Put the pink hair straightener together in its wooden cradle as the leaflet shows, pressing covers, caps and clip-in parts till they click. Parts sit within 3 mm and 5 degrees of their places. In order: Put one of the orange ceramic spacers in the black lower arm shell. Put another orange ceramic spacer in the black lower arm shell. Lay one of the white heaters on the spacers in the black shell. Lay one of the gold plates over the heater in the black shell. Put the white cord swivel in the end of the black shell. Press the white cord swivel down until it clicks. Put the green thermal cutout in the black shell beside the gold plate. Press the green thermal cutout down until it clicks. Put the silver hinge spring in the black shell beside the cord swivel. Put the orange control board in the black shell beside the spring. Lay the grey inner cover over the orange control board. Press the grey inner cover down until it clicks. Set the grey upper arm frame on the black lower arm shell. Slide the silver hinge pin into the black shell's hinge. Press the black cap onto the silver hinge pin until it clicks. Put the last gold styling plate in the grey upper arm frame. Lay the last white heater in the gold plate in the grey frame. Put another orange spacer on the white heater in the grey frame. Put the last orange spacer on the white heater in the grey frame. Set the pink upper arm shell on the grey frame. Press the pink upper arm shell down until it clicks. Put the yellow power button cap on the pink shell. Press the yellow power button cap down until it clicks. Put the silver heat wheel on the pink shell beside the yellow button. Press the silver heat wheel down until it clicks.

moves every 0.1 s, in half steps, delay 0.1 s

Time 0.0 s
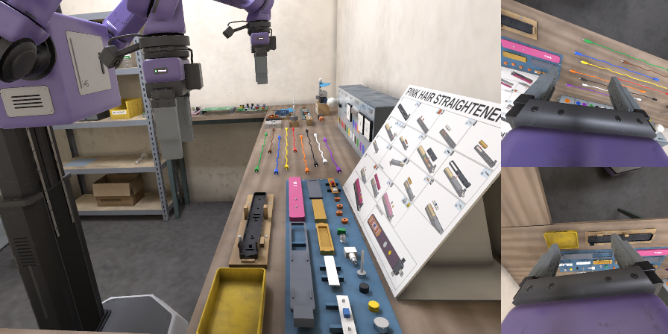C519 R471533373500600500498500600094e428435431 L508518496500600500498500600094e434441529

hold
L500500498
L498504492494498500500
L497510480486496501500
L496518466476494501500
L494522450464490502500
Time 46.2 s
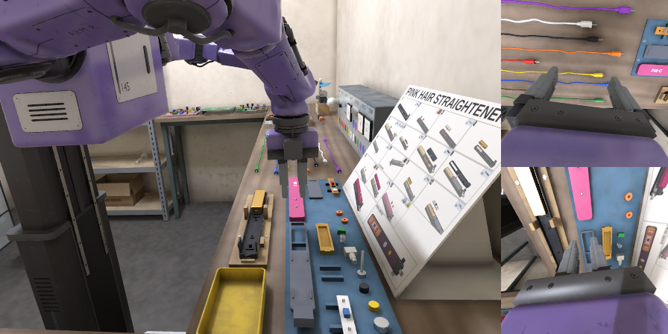C519 R519568399501600501600499493024e487482329 L532561510515599496476500403094e453490554

R576520373
R576528377500496500500
R571536383
R559544403500496500500
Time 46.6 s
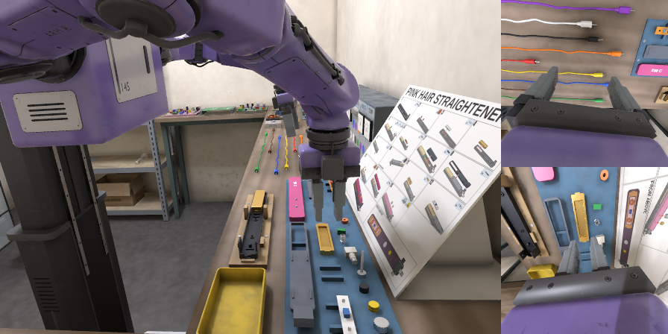C519 R532572378500600500600500496024e482483321 L532561510515599496476500403094e453490554

R541550430
R524544461
R511528482
hold
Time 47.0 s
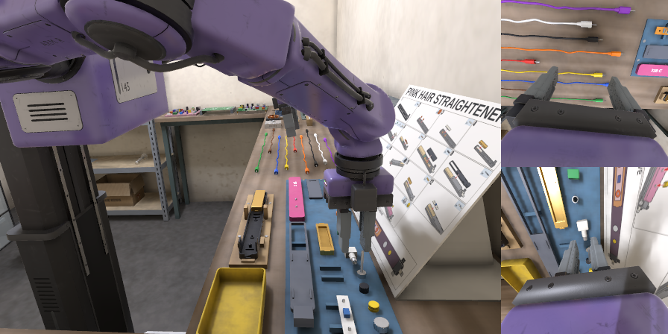C519 R539579367500600500600500497024e481487319 L532561510515599496476500403094e453490554

hold
hold
R500508500
R498516500498502500500
R498528498
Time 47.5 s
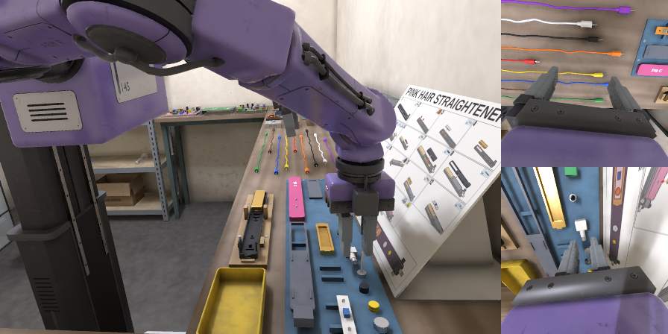C519 R539581367500600500600500497024e481488319 L532561510515599496476500403094e453490554

R500532498
R500528498
R500518500
hold
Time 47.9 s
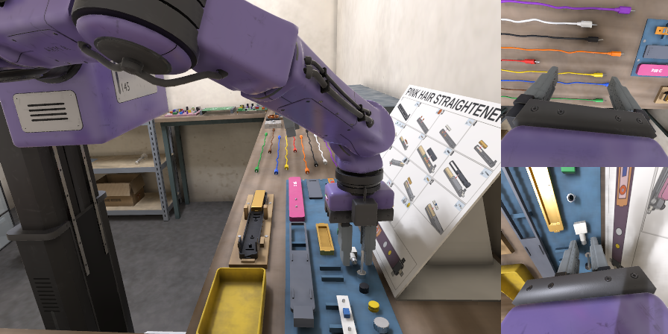C519 R539585367500600499600500496024e482490320 L532561510515599496476500403094e453490554

hold
hold
R500500500500500500476
hold
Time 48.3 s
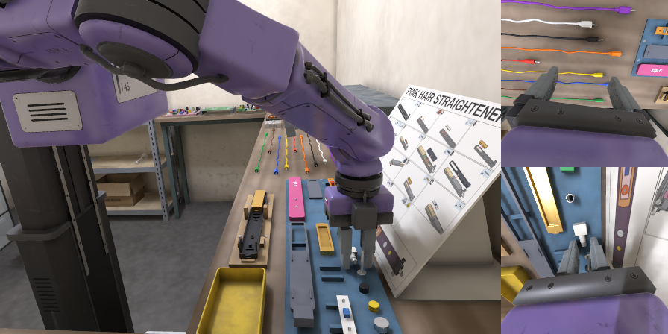C519 R539586367500600499600500496024e482491320 L532561510515599496476500403094e453490554

hold
hold
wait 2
R492460500
R484420501500502500500
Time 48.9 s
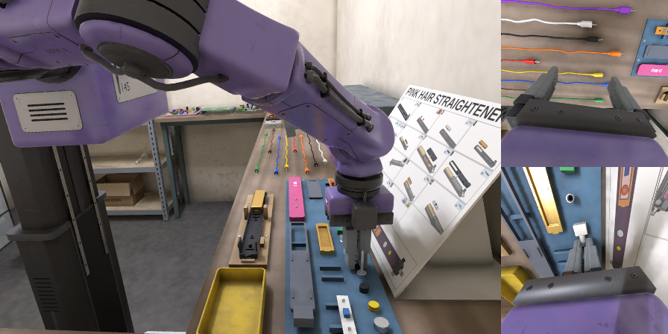C519 R539586367500600499600500496009e482491320 L532561510515599496476500403094e453490554

R466386502
R444378503
R424382504500504502500
R410390506
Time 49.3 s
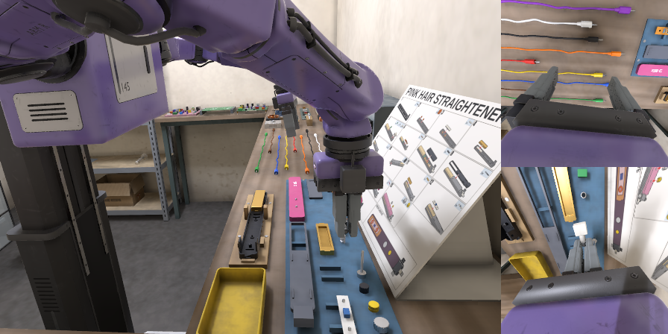C519 R533569367501600499600499495009e478482315 L532561510515599496476500403094e453490554

R398402507500504502500e434460445
R387412509e430466447
R375428508500504502500e428478449
R369448508500504502500
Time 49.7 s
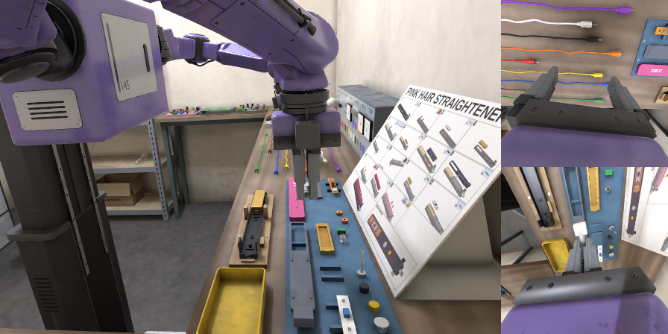C519 R517553368501600500600499493009e467474306 L532561510515599496476500403094e453489554

R373486508500504502500
R386530507500504502500
R420578504500504502500
R456612504
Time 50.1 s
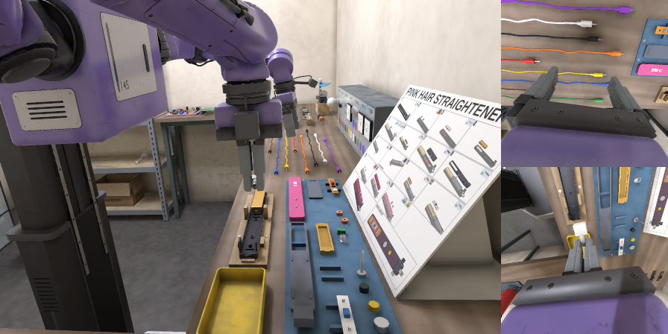C519 R497551369501600499600499491009e457474299 L532561510515599496476500403094e453489554

R484628501
R496628502
R498610500
R498586500
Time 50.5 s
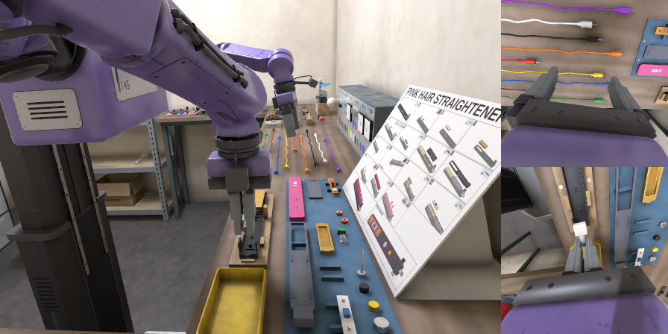C519 R494572369499600499600501490009e461480300 L532561510515599496476500403094e453489554

R498552500
R500526500
hold
hold
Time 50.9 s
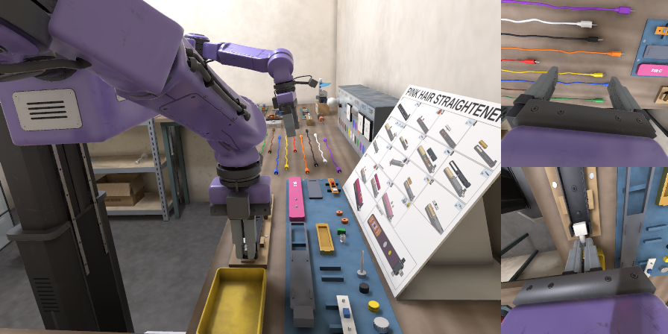C519 R493580369500600500600500490009e464485302 L532561510515599496476500403094e453489554

hold
R500502500500502500500
R500504500
R500508500502502500500
R500512500
R500516500
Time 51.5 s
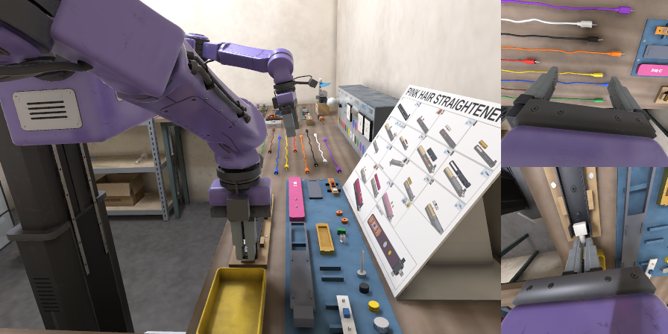C519 R493581369500600500599500489009e464485302 L532561510515599496476500403094e453489554

R500516500
hold
hold
hold
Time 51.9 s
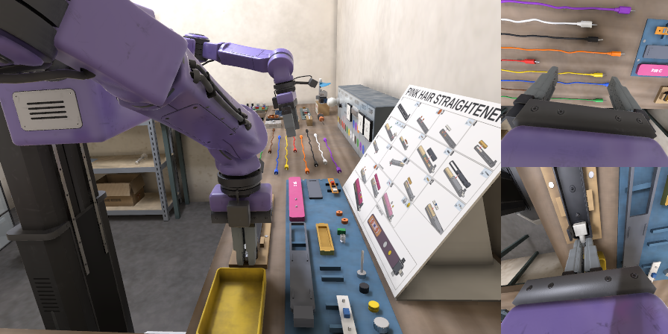C519 R493584369500600500599500489009e465486302 L532561510515599496476500403094e453489554

R498502500500500500510
R498502500500500500506
R500498500
R500484500
